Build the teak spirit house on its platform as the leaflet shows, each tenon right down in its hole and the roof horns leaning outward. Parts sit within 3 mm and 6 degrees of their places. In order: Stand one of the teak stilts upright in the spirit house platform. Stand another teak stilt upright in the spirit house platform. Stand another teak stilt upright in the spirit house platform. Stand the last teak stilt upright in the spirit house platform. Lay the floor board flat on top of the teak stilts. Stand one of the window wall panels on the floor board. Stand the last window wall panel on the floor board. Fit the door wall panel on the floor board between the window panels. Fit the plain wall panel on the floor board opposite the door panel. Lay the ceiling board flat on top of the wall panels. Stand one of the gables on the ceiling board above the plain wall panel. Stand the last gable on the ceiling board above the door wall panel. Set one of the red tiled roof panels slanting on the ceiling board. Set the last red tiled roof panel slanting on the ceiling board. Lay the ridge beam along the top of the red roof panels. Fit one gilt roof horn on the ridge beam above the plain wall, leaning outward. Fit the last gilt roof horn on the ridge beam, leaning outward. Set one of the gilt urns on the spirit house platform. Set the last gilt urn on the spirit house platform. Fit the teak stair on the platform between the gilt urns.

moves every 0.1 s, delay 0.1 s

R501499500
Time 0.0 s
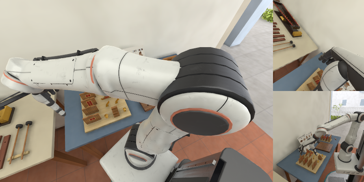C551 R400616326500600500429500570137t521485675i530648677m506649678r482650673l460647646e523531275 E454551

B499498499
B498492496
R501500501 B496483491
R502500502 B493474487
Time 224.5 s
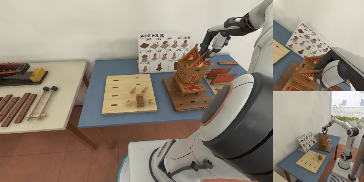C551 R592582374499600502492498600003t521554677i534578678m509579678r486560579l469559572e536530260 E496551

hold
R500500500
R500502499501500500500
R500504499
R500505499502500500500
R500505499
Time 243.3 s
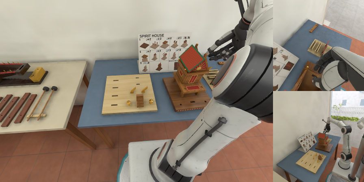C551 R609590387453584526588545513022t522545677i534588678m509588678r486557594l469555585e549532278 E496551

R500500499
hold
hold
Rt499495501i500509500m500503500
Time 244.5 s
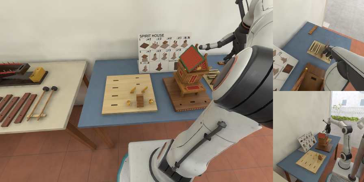C551 R610590387455585527589544512137t521448650i530683648m505680652r482684644l455673624e548532277 E496551

R507502498502500500500t500507504i500493508m500493508r500493508l504493507
R518505496505501499500t500510510i500488512m500489512r500488512l503488512
R531509493509503497500t500512511i500487512m500488511r500488512l502487512
R541511490514504496500t500511509i500488511m500488510r500488511
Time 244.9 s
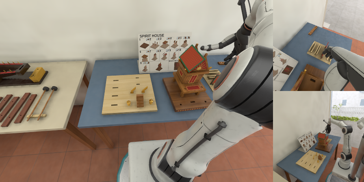C551 R617593386456583534590541514137t521457659i530673659m505672662r482674655l461660636e549531276 E496551

R546514489518506495500t500512507i500488510m500488509r500488510l499498502
R548516488520507493500t500509505i500495504m500495504r500495504
R544515488520507493500t500506504i500494504m500496503r500494504
R540515489519508493500t500503502r500497502
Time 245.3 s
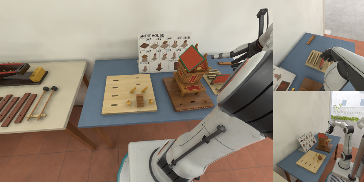C551 R635598384464575555593531518137t521469666i530663668m505662670r482664664l460658639e548531272 E496551

R533514491516508494500t500502501
R528514493514507495500t500501501
R524514494512506496500t500498498i500497501m500498500
R521514494511505496500t500499499i500500501m501500500
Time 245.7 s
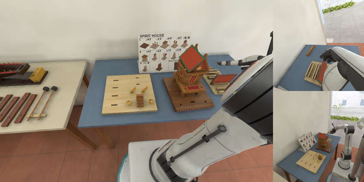C551 R651604381475561575597520516137t521472668i530659670m506660671r482661666l460658638e551531272 E496551

R519514495511505496500t500502500i500499500m500499500
R518516496510504497500t500508503i500498501m500499501
R517517496510504497500t500501501i500500499m500501500
R515519497511504497500i500502499
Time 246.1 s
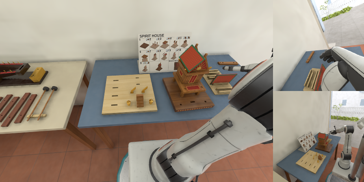C551 R658609380480552583598513515137t521476669i530657671m506659672r482661666l460658638e557533274 E496551

R513523498511505497500
R509528499511505497500t500499500
R504534500512505497500
R501540501513505496500
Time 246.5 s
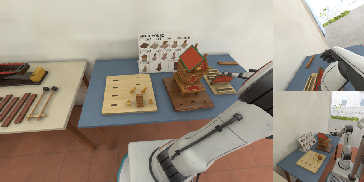C551 R663621380488537592599506511137t521473669i530660670m506660671r482661666l460658638e566536279 E496551

R500538503511504497500
R499531505508503498500
R498519505505502499500
R498507503
